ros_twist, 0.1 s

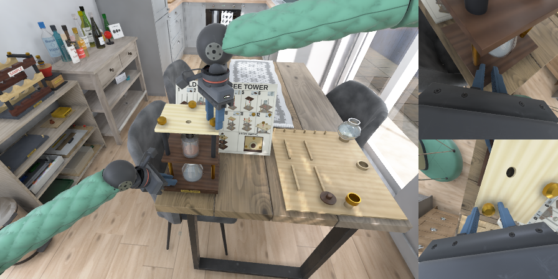R 631 -69 293, 1 0 -100, 92 40 0, 42. L 623 85 43, 41 -59 -70, -82 -57 0, 16. Base. Camera 144 -7 647, 75 -7 -66, -9 -100 0

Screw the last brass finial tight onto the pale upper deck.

right_twist: {linear: {x: 0.001, y: 0.004, z: -0.005}, angular: {x: 0.01, y: 0.01, z: 2.02}}
right_gripper: {position: 0.042}
left_twist: {linear: {x: 0.000, y: 0.000, z: 0.000}, angular: {x: 0.00, y: 0.00, z: 0.00}}
left_gripper: {position: 0.016}
cmd_vel: {linear: {x: 0.000, y: 0.000}, angular: {z: 0.00}}
